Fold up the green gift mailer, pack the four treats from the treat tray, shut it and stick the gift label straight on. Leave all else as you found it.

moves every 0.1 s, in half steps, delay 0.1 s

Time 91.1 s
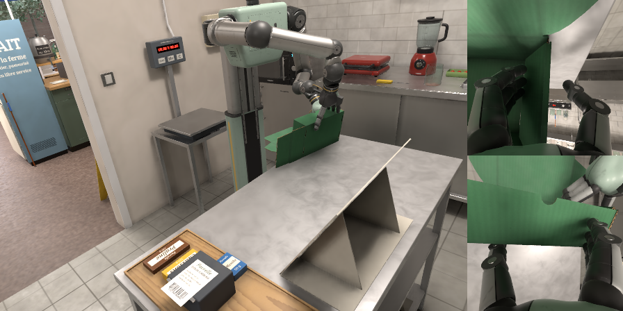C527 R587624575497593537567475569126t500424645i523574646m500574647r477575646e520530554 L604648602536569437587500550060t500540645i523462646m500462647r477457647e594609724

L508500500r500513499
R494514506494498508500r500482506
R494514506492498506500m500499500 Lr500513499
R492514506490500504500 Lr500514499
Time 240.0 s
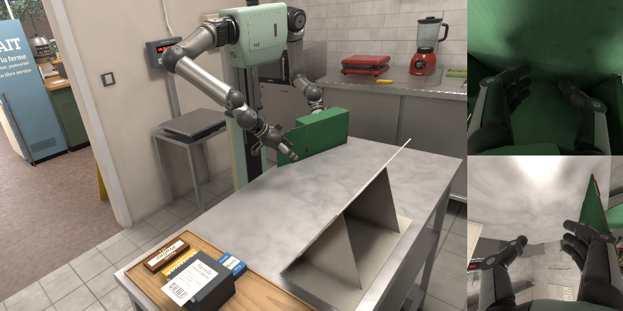C527 R540639523568571518475499597060t500460645i523537646m500538646r477538647e441544551 L591658587508577437592519535046t500533645i523469646m500469647r477468646e584614714

R496528516
R498510508
Li500501501
hold
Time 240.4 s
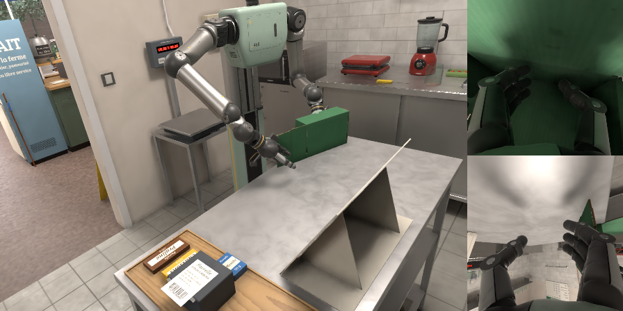C527 R538648525570569519474500596060t500460645i523537646m500538646r477538647e442548551 L592658587508577436592519535045t500532645i523468646m500469647r477468646e583614714

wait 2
R504496502
R506496502 Lt500501501
Li500501502
hold
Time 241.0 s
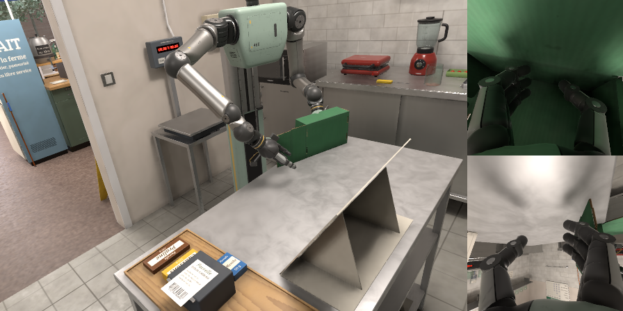C527 R538648525570569519474500596060t500460645i523537646m500538646r477538647e442548551 L592658587508577437592519535045t500532645i523468646m500469647r477468646e583614714

hold
Li500501501
L502512502
L502516502
L502520502
L502522502t500501500
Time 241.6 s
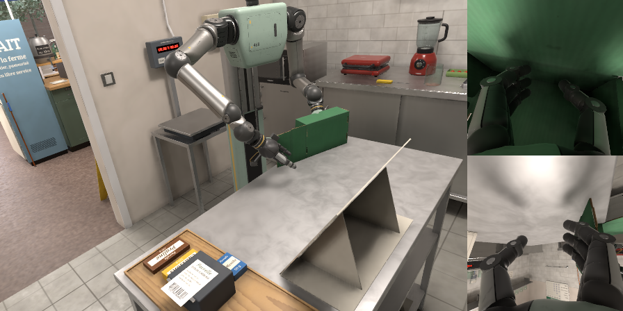C527 R538647525570569519474500596060t500460645i523537646m500538646r477538647e442548551 L592658587507577436592520534046t500533645i523469647m500469647r477468646e583614714

L502524502
hold
R502500500 Lt500501500
L500524502
Li500502501
hold
